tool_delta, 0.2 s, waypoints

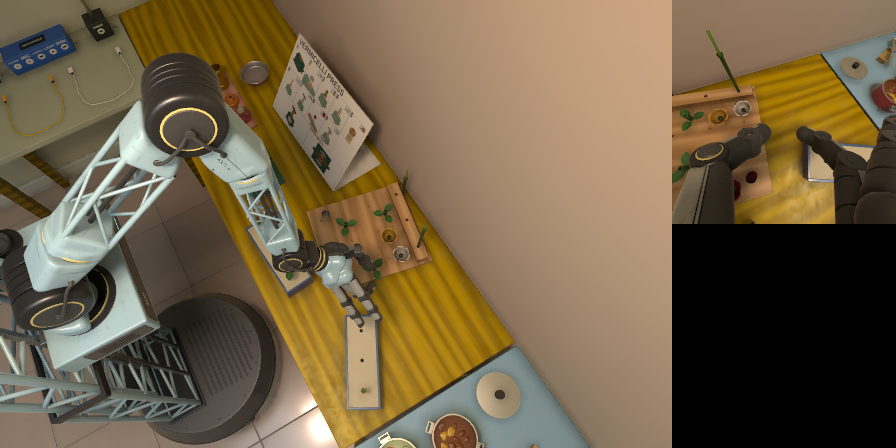R 37 1191 353, 68 73 -1, 4 -5 -100, 34, tips 0 -30 176, 30 124 157, 0 27 178, -30 124 157. Base. Camera 1401, -4 92 39, 100 4 0

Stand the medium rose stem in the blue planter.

R521450504505501496501t500500500i500500500m500500500r500500500 B500500500
